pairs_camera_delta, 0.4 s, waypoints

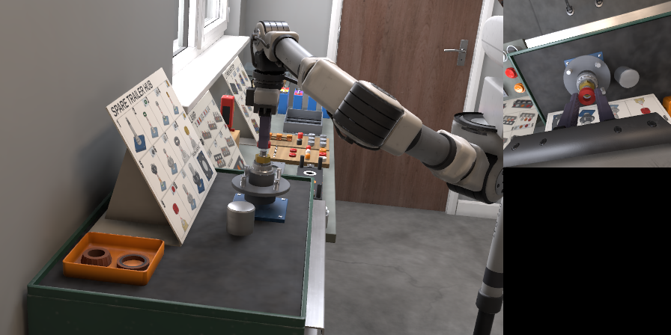R 27 -58 1414, -7 94 33, -10 32 -94, 29. Base. Camera 567, 7 -94 -33

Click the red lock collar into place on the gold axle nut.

position x=-2 y=+24 z=+8 rotation rx=+0.2 ry=+0.0 rz=+0.1 grip=-29 | base forward=+0 left=+0 turn_left=+0.0
